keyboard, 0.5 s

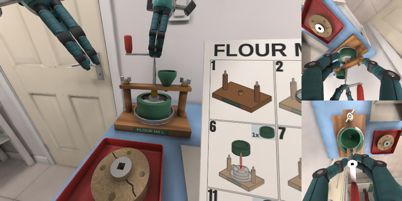R 17 -11 355, -17 99 -2, -14 -4 -99, 13, tips 0 -17 144, 12 11 146, -12 15 147. L -154 8 260, 35 90 25, -59 0 81, 55, tips 0 36 146, 12 -36 147, -12 -36 146. Base. Head -14 24. Camera 1065, 0 41 91, 100 0 0

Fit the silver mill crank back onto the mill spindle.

R> f16 x13 index 0 1 1 middle 0 -1 -1 L> x1
